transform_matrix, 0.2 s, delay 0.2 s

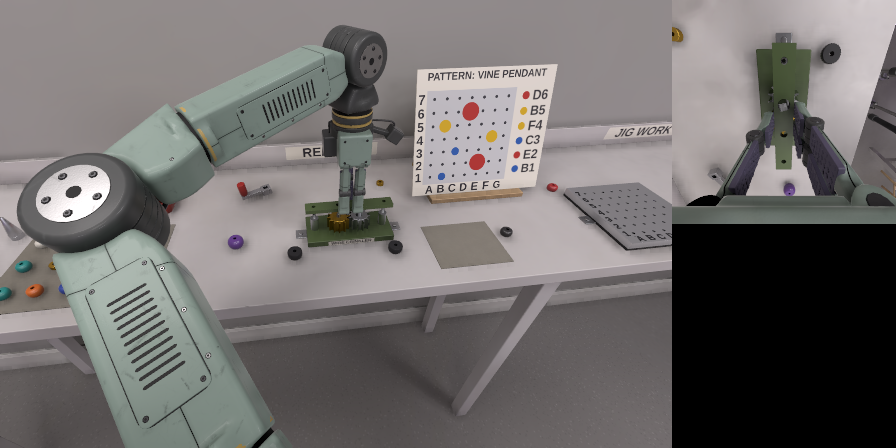R 727 -28 81, 0 0 -100, -99 -13 0, 23. Camera 240 -1 441, 76 0 -66, -1 -100 0
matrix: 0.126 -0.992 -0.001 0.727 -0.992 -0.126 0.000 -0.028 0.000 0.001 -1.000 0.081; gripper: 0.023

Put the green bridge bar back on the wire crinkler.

matrix: 0.126 -0.992 -0.002 0.727 -0.992 -0.126 0.000 -0.028 0.000 0.002 -1.000 0.077; gripper: 0.000
